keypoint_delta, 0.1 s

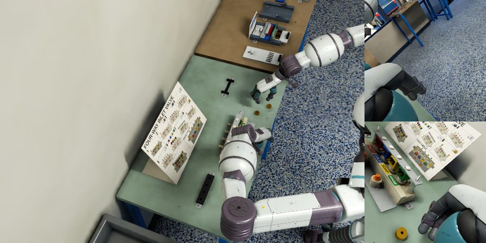R 317 1690 1319, -4 100 1, -99 -4 -11, 33, tips 22 31 153, 33 85 154, 9 85 154. L 259 1639 985, 0 100 1, -72 1 -69, 119, tips 22 14 152, 34 -130 154, 9 -130 155. Base. Camera 1772, -6 82 58, 100 7 0

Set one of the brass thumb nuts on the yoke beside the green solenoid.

R525512507496500499505500498t500499500i501500500m501500500 L500500500500500500500500500t500499501i500501500m500500500 B500500500
